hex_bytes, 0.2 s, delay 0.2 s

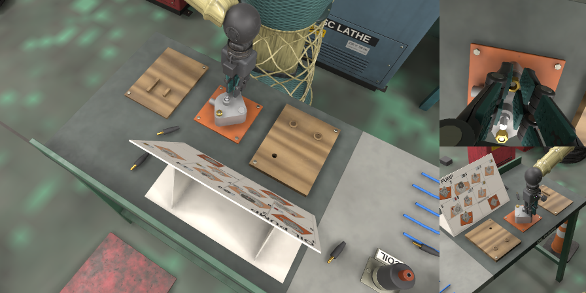R 50 739 571, -1 100 0, 78 1 -62, 13. Camera 824, 0 89 45, 100 0 0

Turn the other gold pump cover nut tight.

80080180480F7F6D17FFF
